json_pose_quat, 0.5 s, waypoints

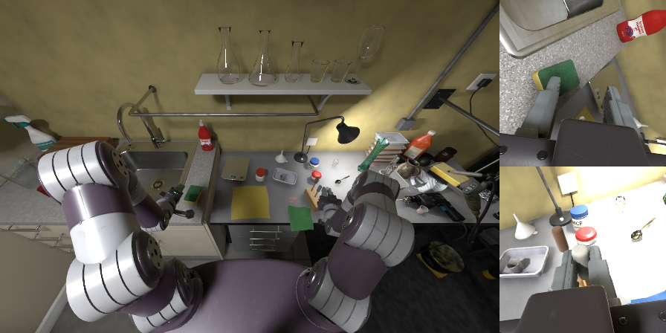R 488 -386 981, 94 -22 -26, -23 -97 0, 17. L 418 310 1079, 82 12 -57, 52 -58 63, 51. Base. Head 0 48. Camera 21 -1 1686, 67 0 -74, 0 -100 0
{"right": {"position": [0.488, -0.386, 0.981], "rotation": [0.069, 0.788, -0.092, 0.604], "gripper": 0.017}, "left": {"position": [0.418, 0.310, 1.079], "rotation": [0.164, 0.775, 0.428, 0.435], "gripper": 0.051}, "base": [0.000, 0.000, 0.000], "head": [-0.002, 0.838]}

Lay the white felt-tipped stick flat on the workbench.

{"right": {"position": [0.474, -0.247, 0.981], "rotation": [-0.103, 0.828, -0.288, 0.471], "gripper": 0.013}, "left": {"rotation": [0.165, 0.775, 0.428, 0.435]}}
